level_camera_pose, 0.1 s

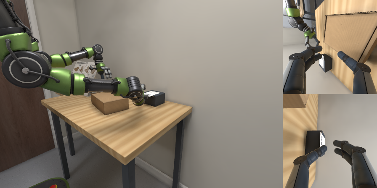R 7 212 782, 17 3 98, -6 -100 4, 16, tips 0 -16 143, 12 17 146, -12 18 145. L -229 160 915, 52 60 -61, -39 80 46, 40, tips 0 29 146, 12 -28 147, -12 -28 146. Base. Camera 325, 0 28 96, 100 0 0
R502553445517503598494400504016t500500500i500500500m500500500 L443540479552560439461580546040t500500500i500500500m500500500 B500500500

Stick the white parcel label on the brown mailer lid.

R504553445523504597501400504026t500493502i500504501m500502501
